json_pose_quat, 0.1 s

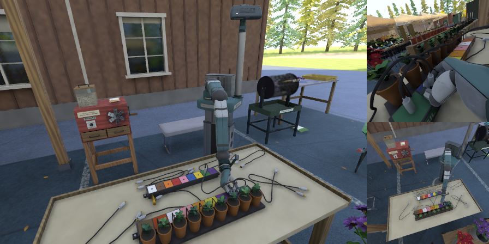R 655 425 36, 24 81 -54, 96 -26 3, 0, tips 20 41 105, 19 51 108, 6 45 62. Base. Camera 1364 611 712, -77 -53 -37, -55 83 -5
{"arm": {"position": [0.655, 0.425, 0.036], "rotation": [0.283, -0.692, -0.537, -0.390], "gripper": 0.000, "thumb": [0.020, 0.041, 0.105], "index": [0.019, 0.051, 0.108], "middle": [0.006, 0.045, 0.062]}, "base": [0.000, 0.000, 0.000]}

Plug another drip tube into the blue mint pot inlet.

{"arm": {"position": [0.649, 0.418, 0.032], "rotation": [0.293, -0.698, -0.527, -0.386], "thumb": [0.021, 0.061, 0.091], "index": [0.024, 0.031, 0.092]}, "base": [0.000, 0.000, -0.001]}
